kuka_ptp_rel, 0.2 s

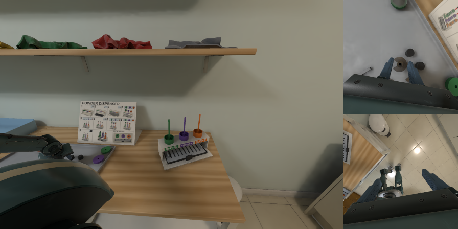R joints 155 38 -125 81 -44 109 -145, 404 -256 497, 0 0 -100, 0 -100 0, 110. L joints 57 113 -105 82 77 -28 -114, 144 791 50, 12 49 -86, 98 -21 1, 38. Torso joints 414. Base. Head 34 27. Camera 105 51 553, 74 50 -45, 56 -83 0

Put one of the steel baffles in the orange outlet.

R: PTP_REL {A1 0.11, A2 0.20, A3 -0.02, A4 0.16, A5 -0.03, A6 0.01, A7 0.00}
L: PTP_REL {A1 -0.28, A2 -1.97, A3 -2.37, A4 -1.23, A5 -1.52, A6 2.30, A7 2.88}
